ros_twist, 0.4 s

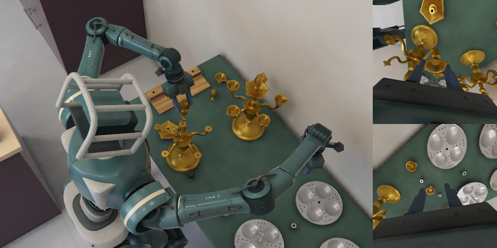R 598 -324 986, -1 -1 -100, -36 -93 1, 46. L 388 118 988, 0 -41 -91, 100 5 -2, 46. Base. Camera -124 -665 2403, 29 43 -86, 83 -56 0

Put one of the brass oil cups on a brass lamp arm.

right_twist: {linear: {x: 0.000, y: 0.000, z: 0.000}, angular: {x: 0.00, y: 0.00, z: 0.00}}
right_gripper: {position: 0.046}
left_twist: {linear: {x: 0.001, y: -0.001, z: -0.019}, angular: {x: 0.00, y: 0.00, z: 0.00}}
left_gripper: {position: 0.041}
cmd_vel: {linear: {x: 0.000, y: 0.000}, angular: {z: 0.000}}
